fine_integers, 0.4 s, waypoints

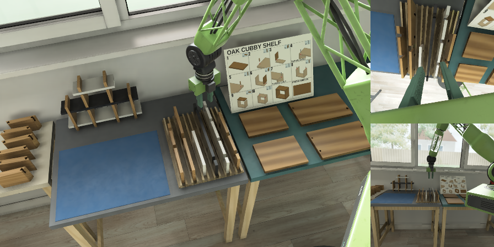R 770 -141 248, 0 0 -100, -37 -93 0, 36. Base. Camera 340 558 1099, 39 -51 -76, -84 -54 -7
77013,-14112,24829,-30846,5931,-3,3615,0,0,0

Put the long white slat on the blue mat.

73729,-16179,14503,-29111,11752,20,3615,-27,-10,-4
